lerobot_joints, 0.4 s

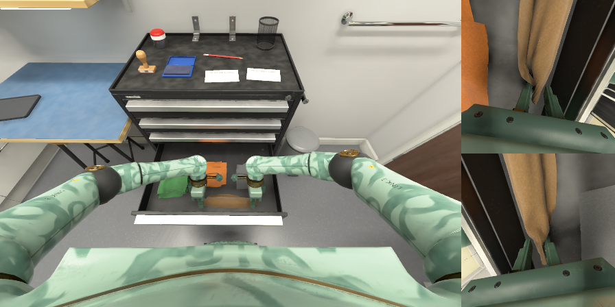R joints 63 14 -110 66 111 -77 -15, 336 -99 594, -45 0 -89, 89 0 -45, 24. L joints 54 20 -93 68 103 -89 -15, 337 130 594, -45 0 -89, -89 2 45, 25. Torso joints 283. Base. Head 0 58. Camera 157 0 1304, 53 0 -85, 0 -100 0
{"right_j1.pos": 62.6, "right_j2.pos": 14.3, "right_j3.pos": -109.6, "right_j4.pos": 65.8, "right_j5.pos": 111.3, "right_j6.pos": -77.2, "right_j7.pos": -14.8, "right_grip.pos": 22, "left_j1.pos": 54.1, "left_j2.pos": 20.3, "left_j3.pos": -93.5, "left_j4.pos": 68.2, "left_j5.pos": 102.8, "left_j6.pos": -88.6, "left_j7.pos": -14.6, "left_grip.pos": 22, "t1.pos": 283.3, "forward.pos": 0.0, "left.pos": 0.0, "turn_left.pos": 0.0, "pan.pos": -0.1, "tilt.pos": 58.0}

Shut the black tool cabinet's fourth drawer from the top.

{"right_j1.pos": 63.5, "right_j2.pos": 15.8, "right_j3.pos": -110.5, "right_j4.pos": 69.9, "right_j5.pos": 108.2, "right_j6.pos": -75.4, "right_j7.pos": -11.9, "right_grip.pos": 30, "left_j1.pos": 54.4, "left_j2.pos": 21.8, "left_j3.pos": -93.9, "left_j4.pos": 71.9, "left_j5.pos": 100.6, "left_j6.pos": -87.5, "left_j7.pos": -12.3, "left_grip.pos": 30, "t1.pos": 283.3, "forward.pos": 0.0, "left.pos": -0.1, "turn_left.pos": 0.0, "pan.pos": -0.1, "tilt.pos": 58.0}
